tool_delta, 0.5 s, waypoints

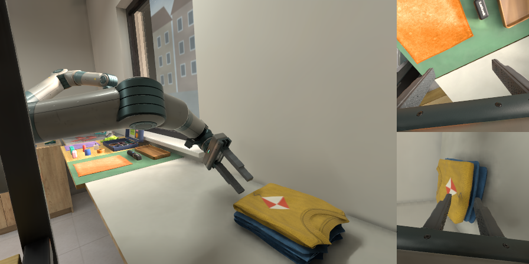R 121 266 587, 51 56 -65, -34 83 44, 50. L -445 139 1079, 9 98 -15, 95 -4 32, 126. Base. Camera 353, -1 17 99, 100 6 0

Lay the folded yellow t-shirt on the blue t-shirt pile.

R501470458491500500523 L500500500500500500500 B500500500
